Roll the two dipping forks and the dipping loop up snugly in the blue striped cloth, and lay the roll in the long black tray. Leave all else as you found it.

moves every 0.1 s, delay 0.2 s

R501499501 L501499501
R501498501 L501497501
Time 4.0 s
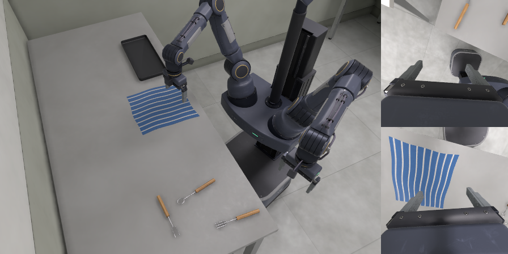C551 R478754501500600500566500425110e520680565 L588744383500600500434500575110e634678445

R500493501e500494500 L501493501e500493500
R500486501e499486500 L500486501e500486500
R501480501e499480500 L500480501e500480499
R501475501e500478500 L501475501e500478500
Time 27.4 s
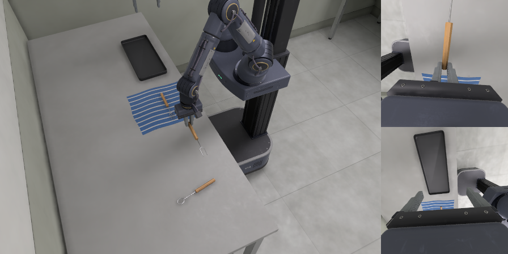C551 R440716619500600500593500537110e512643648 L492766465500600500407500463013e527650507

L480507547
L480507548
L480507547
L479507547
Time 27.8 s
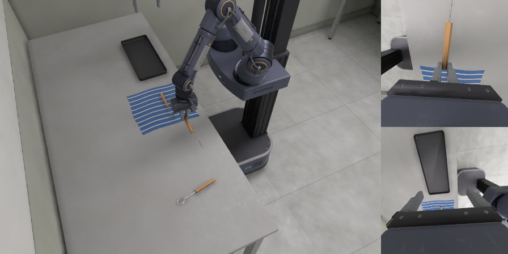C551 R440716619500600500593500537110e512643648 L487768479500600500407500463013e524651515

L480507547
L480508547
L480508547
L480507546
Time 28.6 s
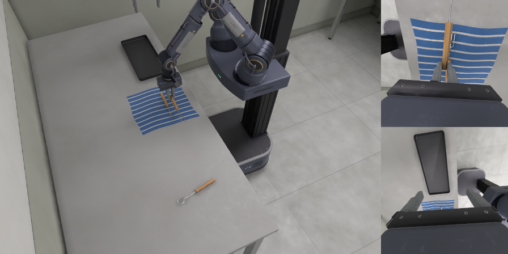C551 R440716619500600500593500537110e512643648 L469775519500600499407500462013e517658540

L480508547
L482507543
L489504527
hold
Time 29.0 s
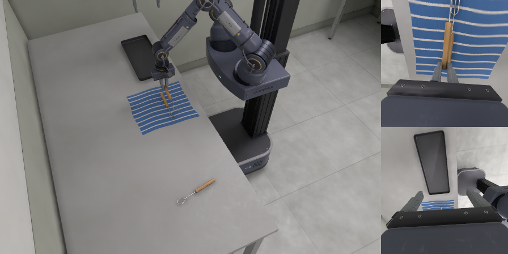C551 R440716619500600500593500537110e512643648 L460778539500600499407500462013e514665552

hold
L501499499
L501501500500499500500
L501513500500496500500
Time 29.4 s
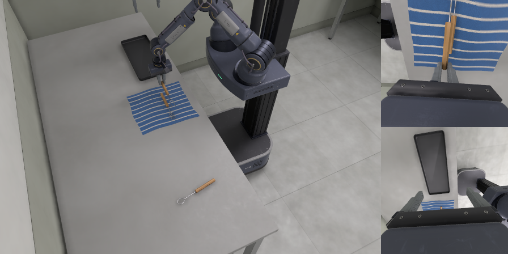C551 R440716619500600500593500537110e512643648 L457780546500600500407500463013e514668556

L501525499500494500500
L501528498500495500500
L501523499500496501500
L502519499
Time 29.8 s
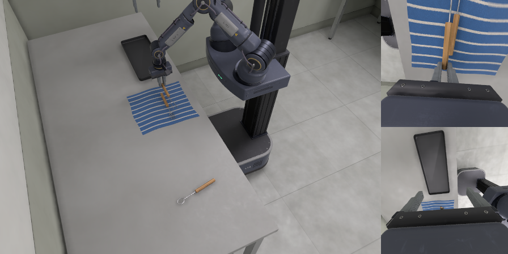C551 R440716619500600499593500537110e512643648 L457785546500600500409500458013e511671557

L502515500500500500510
L501509500500500500507
hold
hold
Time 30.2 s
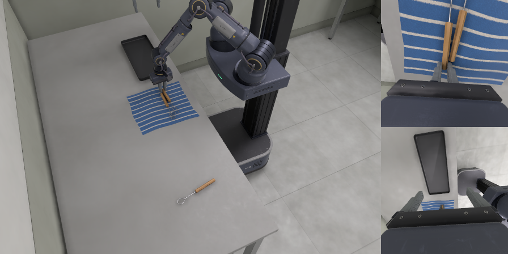C551 R440716619500600499593500537110e512643648 L457794546500600500411500455013e508677557

hold
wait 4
L501499499
L502499498
hold
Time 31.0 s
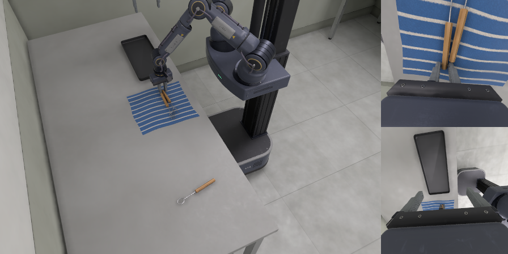C551 R440716619500600499593500537110e512643648 L457795546500600500411500455020e508677557

hold
hold
L501481499
L502465496500501500500
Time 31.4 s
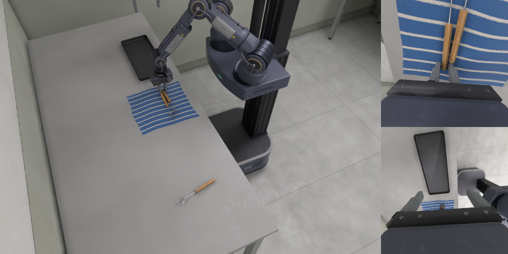C551 R440716619500600499593500537110e512643648 L457795546500600500411500455020e508677557

L506463486501504500500e514475493
L511475473500508500503e508480484
L514487460500512500500e503482473
L517494451500515500505
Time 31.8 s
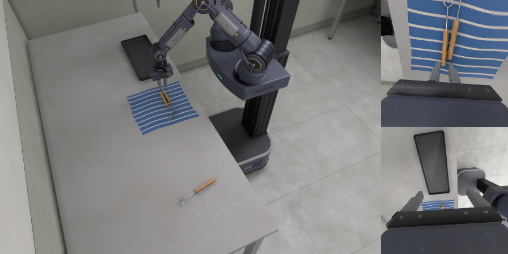C551 R440716619500600499593500537110e512643648 L458783542500600500409500458020e512670556

L519497447500516500500
L519498447500516500500
L520498446500517500500
L520498446500516500504
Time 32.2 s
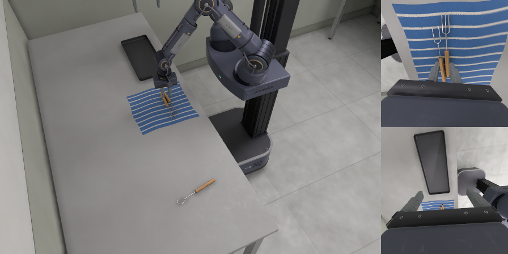C551 R440716619500600499593500538110e512643648 L465780522500600500402500479025e513662542

L519498446499516500500
L519498447499516500500
L519498448500516500500
L520498446500516500504
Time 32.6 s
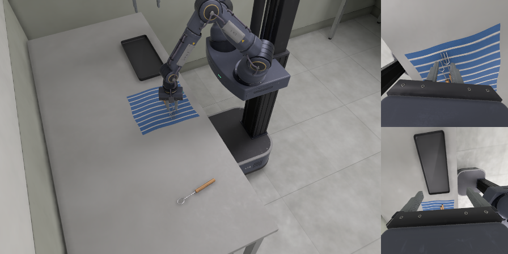C551 R440716619500600499593500537110e512643648 L473780499500600500400500503029e514659523

L519498446500516500500
L519498446499516500500
L519498446499515500500
L519498448500515500503
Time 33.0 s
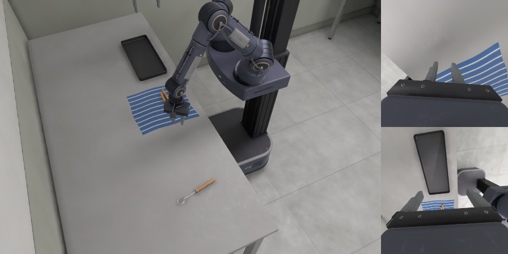C551 R440716619500600499593500537110e512643648 L480779476500600500404500526033e518658505

L519498446500515500500
L520498447500514500500
L519498447500514500500
L519498446499515500504
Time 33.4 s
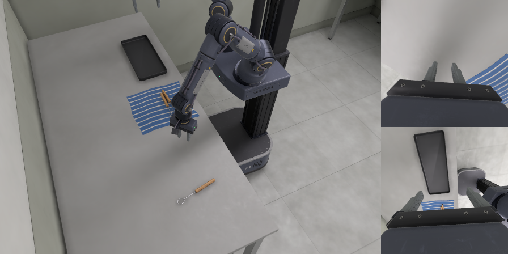C551 R440716619500600499593500537110e512643648 L488779453500600500412500547036e524660490

L519499447499515500500
L520498447500514500500
L520498446500514500500
L519498447500515500504
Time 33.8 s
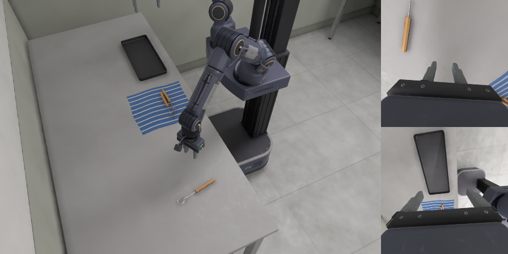C551 R440716619500600499593500537110e512643648 L494778434500600500422500563040e530664477

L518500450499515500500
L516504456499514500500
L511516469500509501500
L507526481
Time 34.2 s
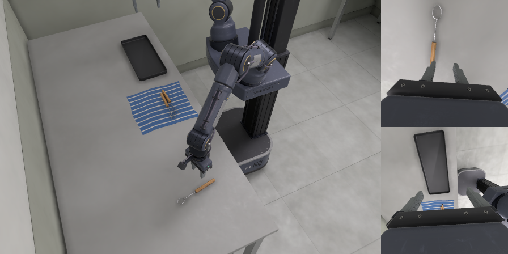C551 R440716619500600500593500537110e512643648 L503778409500600500439500579044e536673465

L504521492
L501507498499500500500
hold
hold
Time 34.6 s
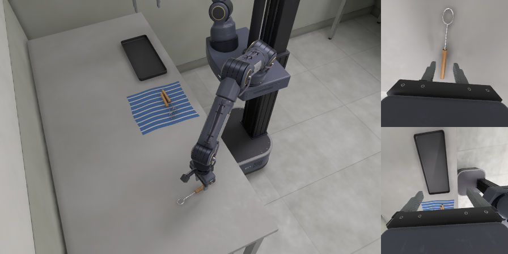C551 R440716619500600500593500537110e512643648 L505786401500600501444499583044e537683458

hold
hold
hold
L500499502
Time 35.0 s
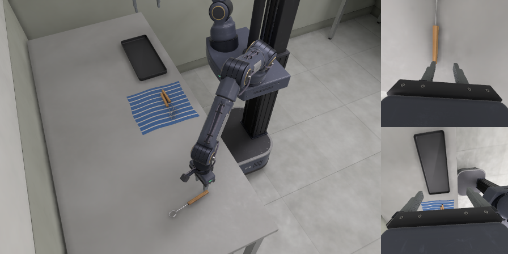C551 R440716619500600500593500537110e512643648 L505786401500600500444500583044e536683458

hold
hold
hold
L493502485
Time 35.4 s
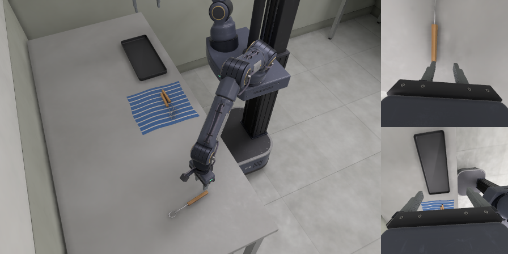C551 R440716619500600500593500537110e512643648 L505786402500600500444500583044e536682458

L486504470
L484509468
L488511475500500500494
L493516487
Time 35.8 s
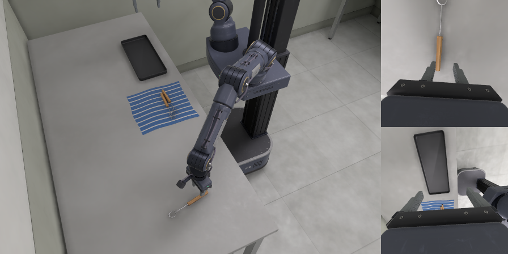C551 R440716619500600500593500537110e512643648 L501788394500600500444500583044e535690455

L498518496
L500513501
hold
hold
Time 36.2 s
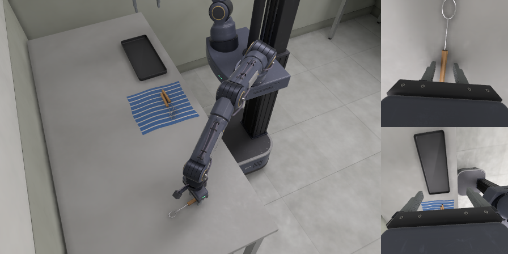C551 R440716619500600500593500537110e512643648 L498794389500600501444500583044e533705452

L501498501500500500462
hold
hold
hold
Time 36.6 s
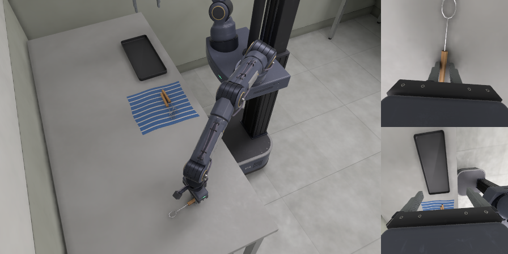C551 R440716619500600500593500537110e512643648 L498795389500600500444500583016e533705452

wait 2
L500481501
L500464503
L498460511499498500500
L496472523500495500500
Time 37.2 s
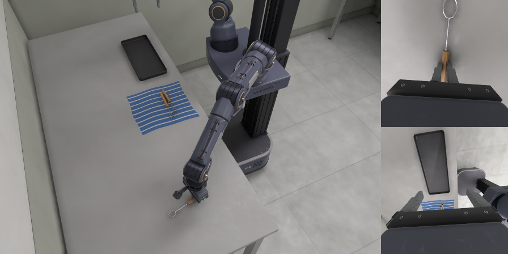C551 R440716619500600500593500537110e512643648 L499795389500600501444500583013e533704452

L492483536500490500500
L489492546500487500500e489462525
L488497551500486500500e486467527
L486498554501485500500
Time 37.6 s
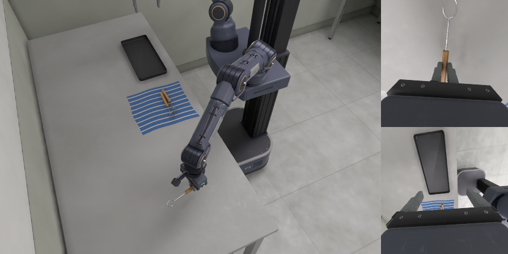C551 R440716619500600500593500537110e512643648 L496780397500600500437500578013e533687458

L487499554501485500500
L486499555500485500500
L487499554500485500500
L487499555500485500500
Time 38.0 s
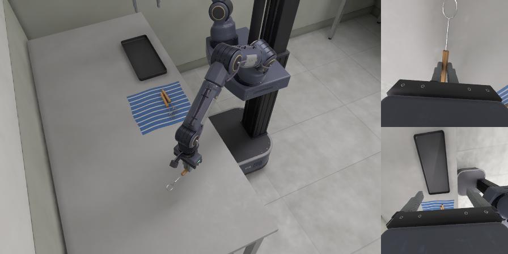C551 R440716619500600500593500537110e512643648 L491780419500600500422500563013e528673470

L487499554501485500500
L486498554501485500500
L487499554500485500500
L487499553500485500500
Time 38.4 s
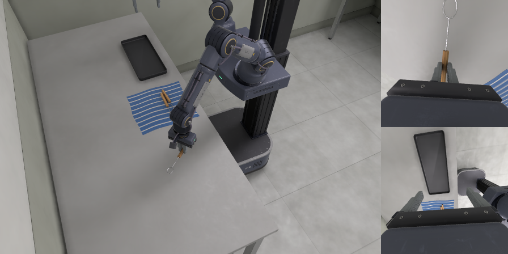C551 R440716619500600500593500537110e512643648 L485780442500600500410500544013e523665482

L487499554500485500500
L486499554501485500500
L487499553501486500500
L487500554500486500500
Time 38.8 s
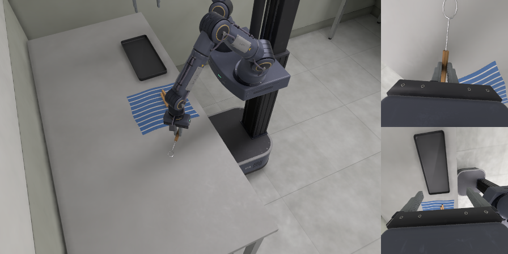C551 R440716619500600500593500537110e512643648 L479780465500600499403500523013e518661497

L487500553500485500500
L487499553501485500500
L487499553501485500500
L487499553500485500500
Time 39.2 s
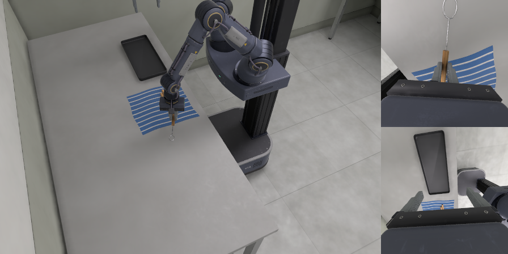C551 R440716619500600500593500537110e512643648 L473780487500600500400500502013e514659513

L487499552500486500500
L487499553500486500500
L487499553500485500500
L488499550501486501500
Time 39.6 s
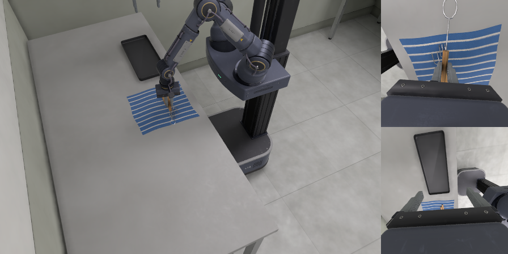C551 R440716619500600500593500537110e512643648 L467779510500600500402500480013e513660530

L493500531501491501500
hold
L501499499
hold
